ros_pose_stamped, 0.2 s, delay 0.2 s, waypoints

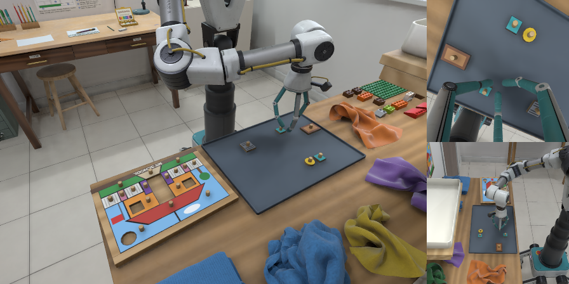R 447 -9 784, 0 0 -100, -8 -100 0, 22, tips 0 -18 199, 15 8 199, -15 9 199. Base. Camera 912 -582 1288, -66 39 -64, 52 86 -1
pose: {position: {x: 0.4468, y: -0.0087, z: 0.7842}, orientation: {x: -0.999, y: 0.040, z: 0.002, w: 0.001}}
gripper: {position: 0.0217}
thumb: {thumb_x: 0.0000, thumb_y: -0.0177, thumb_z: 0.1991}
index: {index_x: 0.0147, index_y: 0.0084, index_z: 0.1991}
middle: {middle_x: -0.0146, middle_y: 0.0090, middle_z: 0.1991}
base: {forward: 0.0000, left: 0.0000, turn_left: 0.000}

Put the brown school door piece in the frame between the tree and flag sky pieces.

pose: {position: {x: 0.4535, y: 0.1015, z: 0.7722}, orientation: {x: -0.999, y: 0.039, z: 0.000, w: 0.002}}
gripper: {position: 0.0208}
index: {index_x: 0.0148, index_y: 0.0084, index_z: 0.1990}
middle: {middle_x: -0.0147, middle_y: 0.0089, middle_z: 0.1991}
base: {forward: 0.0000, left: 0.0005, turn_left: 0.000}
